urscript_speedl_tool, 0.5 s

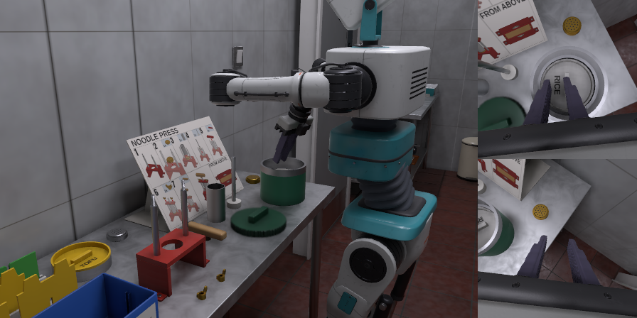R 189 357 1609, -47 88 3, 5 0 100, 40. L 137 411 1368, -28 91 30, 72 0 69, 24. Base. Camera 564, 0 29 96, 100 1 0

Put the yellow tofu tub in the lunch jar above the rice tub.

speedl(in_tool([0.000, 0.000, 0.000, 0.00, 0.00, 0.00]), a=5) # right
rq_move(175) # right
speedl(in_tool([0.009, -0.235, -0.028, 0.25, 0.03, -0.55]), a=5) # left
rq_move(190) # left
set_base([0.000, 0.000, 0.000])
